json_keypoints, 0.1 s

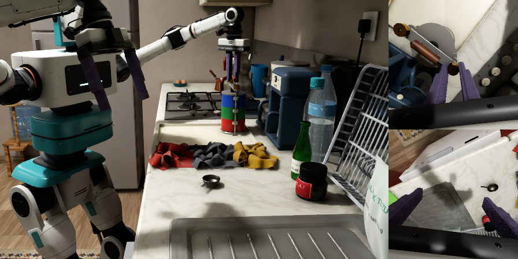R 508 -240 270, 38 0 -93, 0 100 0, 128. L 447 508 215, 0 0 -100, -98 19 0, 23. Base. Camera 1061 -867 446, -48 83 -29, 86 50 0
{"right": {"points": [463.1, -240.4, 381.2, 508.5, -314.4, 270.0, 507.9, -166.4, 269.9]}, "left": {"points": [447.0, 508.6, 335.0, 426.4, 512.6, 214.9, 468.5, 504.4, 215.0]}, "base": [0.0, 0.0, 0.000]}

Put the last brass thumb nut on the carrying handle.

{"right": {"points": [462.9, -240.5, 381.0, 508.2, -314.5, 269.9, 507.7, -166.5, 269.7]}, "left": {"points": [447.1, 508.7, 334.9, 438.7, 513.3, 214.9, 456.2, 503.7, 215.0]}, "base": [-0.1, 0.0, 0.000]}
